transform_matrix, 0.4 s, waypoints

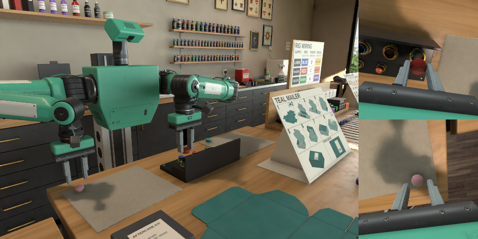R 454 -367 909, -1 0 -100, 1 -100 0, 38. L 590 -44 964, 0 0 -100, 2 -100 0, 34. Base. Camera 1181 -541 1250, -76 61 -24, 63 78 -2
right matrix: 1.000 0.015 -0.006 0.454 0.015 -1.000 0.001 -0.367 -0.006 -0.001 -1.000 0.909; gripper: 0.038
left matrix: 1.000 0.018 0.003 0.590 0.018 -1.000 0.000 -0.044 0.003 0.000 -1.000 0.964; gripper: 0.034
base: 0.000 0.000 0.000

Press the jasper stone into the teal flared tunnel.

right matrix: 1.000 0.014 -0.005 0.455 0.014 -1.000 0.000 -0.365 -0.005 0.000 -1.000 0.909
left matrix: 1.000 0.018 0.005 0.590 0.018 -1.000 -0.001 -0.042 0.005 0.001 -1.000 0.964; gripper: 0.000
